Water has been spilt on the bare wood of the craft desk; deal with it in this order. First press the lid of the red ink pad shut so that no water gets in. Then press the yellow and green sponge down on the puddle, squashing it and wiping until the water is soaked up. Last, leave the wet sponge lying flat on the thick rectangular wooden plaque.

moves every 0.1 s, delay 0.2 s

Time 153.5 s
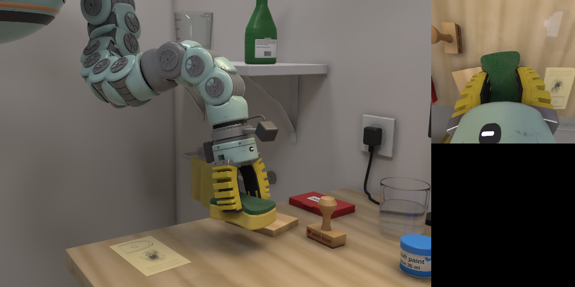C511 R514559437519596481430499429042e466512460

R517508544501498500500
R513511532
R507514517
R503512508500499500500
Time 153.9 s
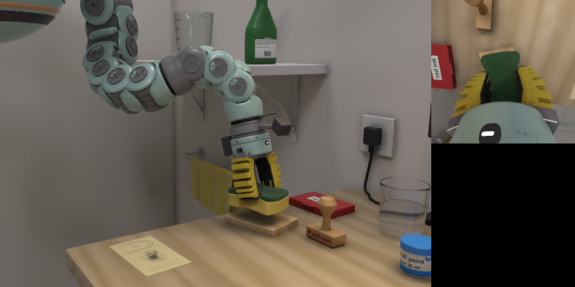C511 R522561456519596482432500427042e472516469

R500509501
R499506500
hold
R500501500
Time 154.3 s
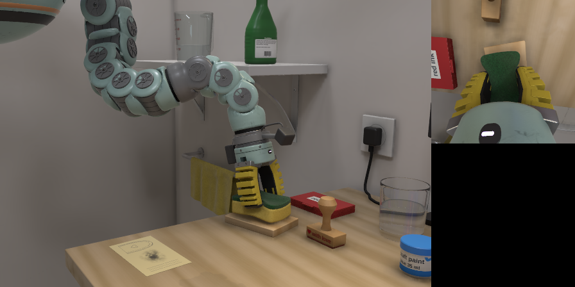C511 R523565459519596482433500426042e473518472

hold
hold
R500501500500500500534
hold
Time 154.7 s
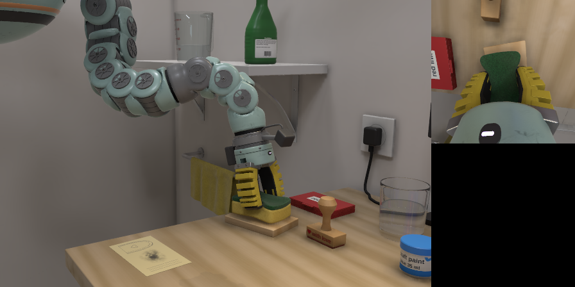C511 R523566459519596482433500426042e473519472

hold
hold
hold
hold
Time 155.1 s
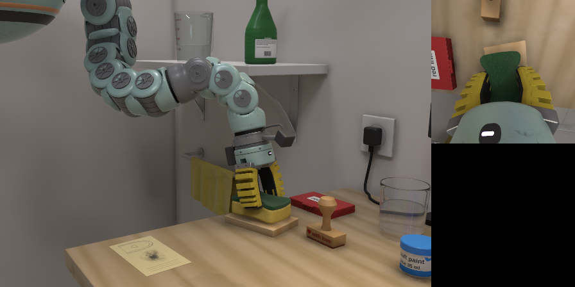C511 R523566459519596482433500426043e473519472

hold
hold
hold
R499492500
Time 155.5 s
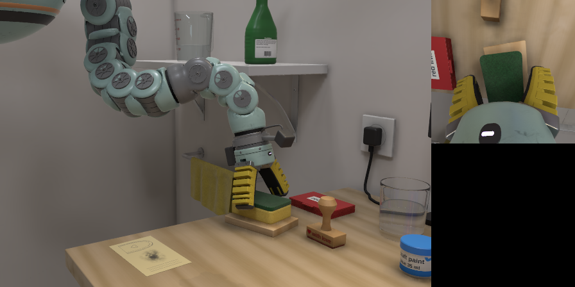C511 R523566459519596482433500426075e473519472

R497482501
R496468503e499482490
R495457505e499472484
R494456505e500469482
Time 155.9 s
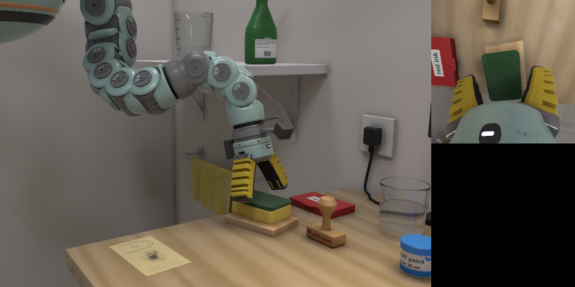C511 R522561460520596482433500426075e472517472

R495463504e501471484
R496477502e502481490
Re502490495
R499499501
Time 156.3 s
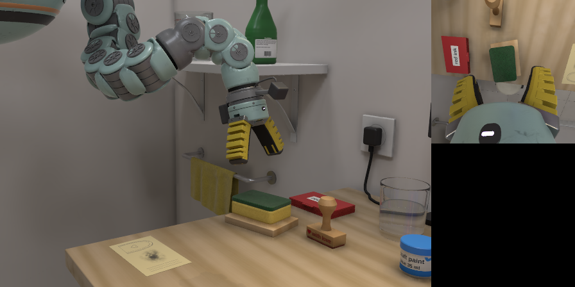C511 R520546462520596482433500426075e472506466

hold
hold
hold
hold
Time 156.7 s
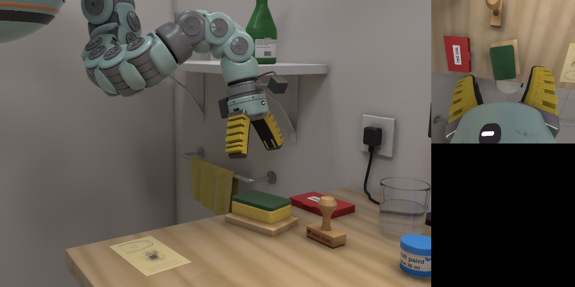C511 R520544462520596482433500426075e472504464

hold
hold
hold
hold
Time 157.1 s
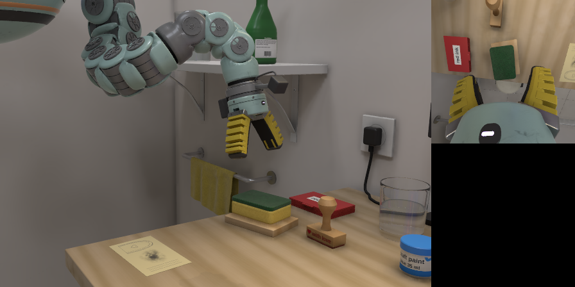C511 R520544462519596482433500426075e472504464

hold
hold
hold
hold
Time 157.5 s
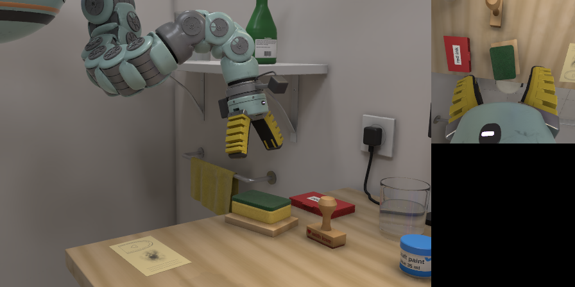C511 R520544462519596482433500426075e472504464

hold
hold
hold
hold
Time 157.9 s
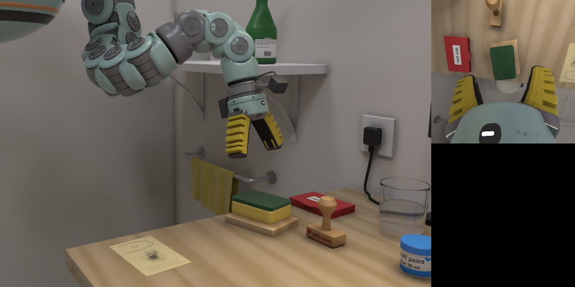C511 R520544462519596482433500426075e472504464

done
